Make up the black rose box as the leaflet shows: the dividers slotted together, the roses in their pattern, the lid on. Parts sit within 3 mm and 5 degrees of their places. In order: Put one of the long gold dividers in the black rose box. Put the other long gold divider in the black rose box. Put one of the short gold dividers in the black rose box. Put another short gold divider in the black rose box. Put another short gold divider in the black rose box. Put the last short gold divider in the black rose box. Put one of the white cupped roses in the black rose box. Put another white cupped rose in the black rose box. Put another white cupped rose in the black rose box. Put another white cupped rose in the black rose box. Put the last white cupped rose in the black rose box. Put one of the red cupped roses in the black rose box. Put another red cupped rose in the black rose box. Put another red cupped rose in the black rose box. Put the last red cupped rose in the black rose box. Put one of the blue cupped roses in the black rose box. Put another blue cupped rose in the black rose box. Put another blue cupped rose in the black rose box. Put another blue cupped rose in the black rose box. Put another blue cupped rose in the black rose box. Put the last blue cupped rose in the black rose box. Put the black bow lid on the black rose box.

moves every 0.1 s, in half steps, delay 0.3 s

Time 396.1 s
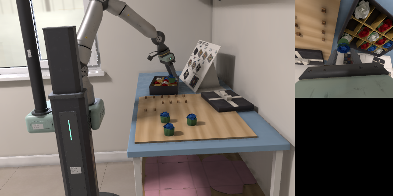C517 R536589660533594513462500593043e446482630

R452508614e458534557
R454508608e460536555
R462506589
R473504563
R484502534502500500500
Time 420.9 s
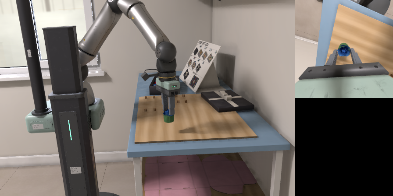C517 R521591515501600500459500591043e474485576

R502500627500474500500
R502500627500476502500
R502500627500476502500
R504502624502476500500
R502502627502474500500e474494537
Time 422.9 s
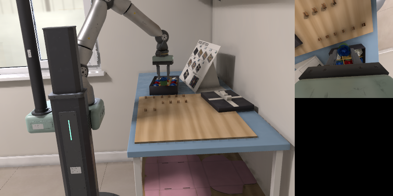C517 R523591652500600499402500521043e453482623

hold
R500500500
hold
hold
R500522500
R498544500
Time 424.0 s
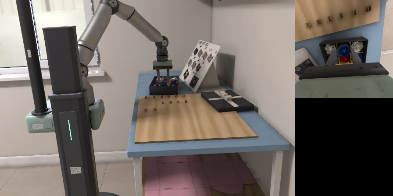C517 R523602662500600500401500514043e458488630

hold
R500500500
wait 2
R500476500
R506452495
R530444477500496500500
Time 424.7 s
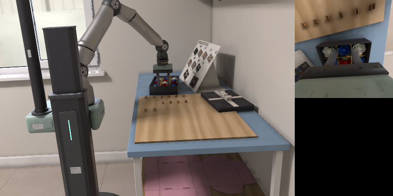C517 R523606662500600500401500514046e460490632

R559450453500494500500
R581468435500492500500e536506478
R591488428500490500503e550520480
R594500425500490500500e560528477
R594502423500492500500
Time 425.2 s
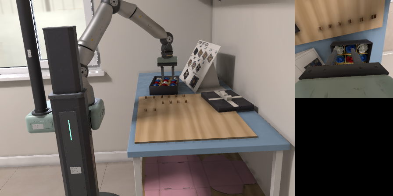C517 R532594655500600500401500511046e460487627

R594502425500492500500
R594506425500490500500
R594506423500490498500
R594508423500490498500
R594510425500490500500
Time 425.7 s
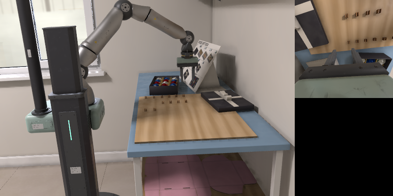C517 R558594634499600500400499502049e476495620

R594510425500492500500
R592510425500492498500
R587512430500492498500
R574512443500492498500
R556508458
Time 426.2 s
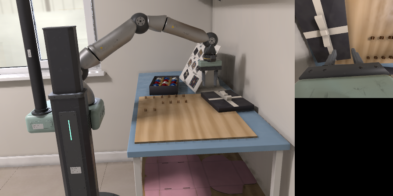C517 R584596613499600500400499493049e495511609

R530502477502498498500
R511502493
hold
hold
hold
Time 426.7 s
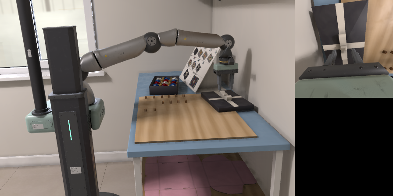C517 R598598601500600500401500488049e508534597

R500520500
R500542500
R500550502
R500544502
R500526500
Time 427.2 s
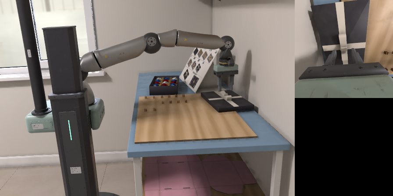C517 R598601601500600500401500488049e508535597

R500508500
R500500500500498500500
R500500500500498500460
R500500500500500500460
R500498500500500500466
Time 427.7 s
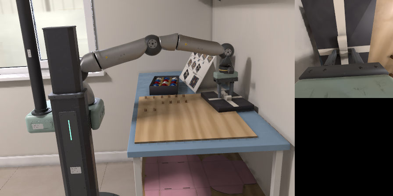C517 R598608601501600500401501488049e508537598

R500500500
hold
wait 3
R500474500
R498446500
R492416501
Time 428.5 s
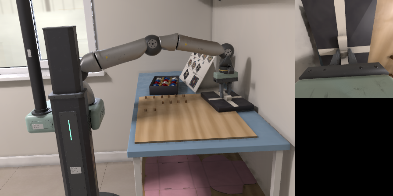C517 R598609601500600500401500487025e508537598

R482404504500502500500
R459428509
R439466513500502500500
R431486514500504502500e443410532
R415490515498504502500e435410533
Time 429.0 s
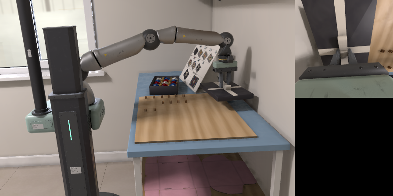C517 R596592602501600500401501488025e506528598

R394496520498504500500
R380498523500504500500
R376500524500504500500
R376500526498506502500
R378500528498506502500
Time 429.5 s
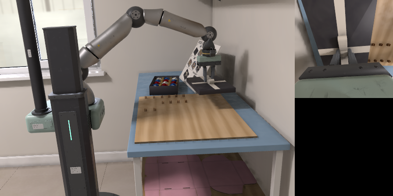C517 R575587606501600500400501491025e488501606

R383502535498504502500
R386502547500506502500
R397502566500508500500
R410504580498508500500
R428506596498508500500
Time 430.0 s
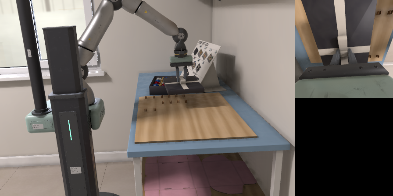C517 R542588614502600499400502496025e464481608

R448508610500508500500
R469508620500508500500
R487508622500508500500
R503510622500506500500
R515508621500506500500
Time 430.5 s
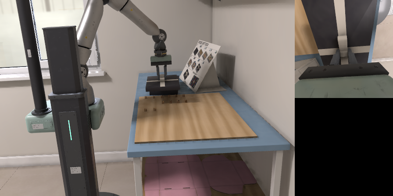C517 R519589637502600498400502503025e450476613

R523508620500506500500
R529508618500506500500
R531508599500506498500
R526508576e515548549
R517504546502502500500
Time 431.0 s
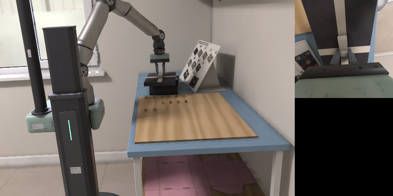C517 R520592671502600497401502510025e454486631

R508500519
R502498504
hold
hold
hold
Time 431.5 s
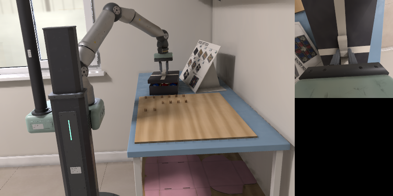C517 R526593689502600497401502514025e459497642

R500510500500500498500
R502520500
R502516498
R504506496
R504508496502500502500
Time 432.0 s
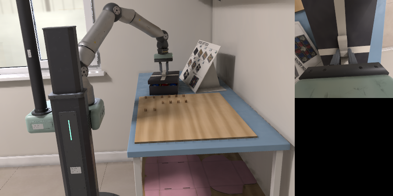C517 R526595689503600497401503514025e459497642

R502514498504500504500
R500518498504500504500
R500520500
R500518502
R500512502
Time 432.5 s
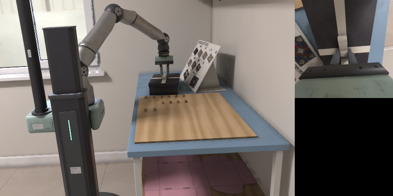C517 R527599688501600499401501513025e460498642

R498508500
hold
hold
R500508500500500500523
R500506500
R500500500
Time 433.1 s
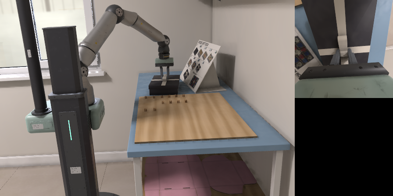C517 R527601688500600500401500514025e462499642

R500494500
R500488500
R500480500
R500464500
R498448498
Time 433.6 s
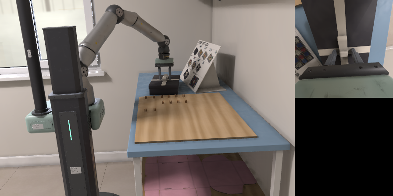C517 R527601688500600500401500513048e462499642

R485436488
R471434473
R459440460
R453452453
R457466458
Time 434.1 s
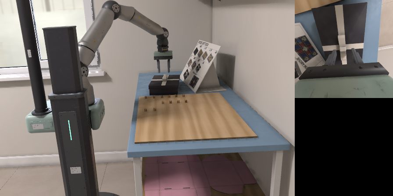C517 R524588686501600500401501513048e458494639

R469476471
R484488486
R493496495
hold
hold
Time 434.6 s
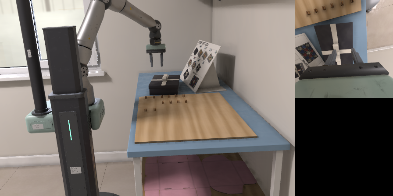C517 R514578676501600500401501514048e448482628

hold
hold
hold
hold
hold
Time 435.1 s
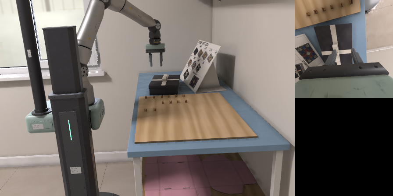C517 R514578676501600500401501513048e447481627

hold
hold
hold
hold
hold
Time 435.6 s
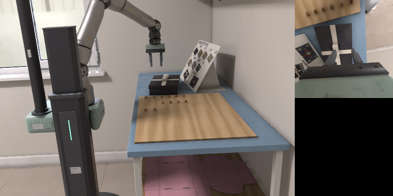C517 R514578676500600500401500513048e447481627

done
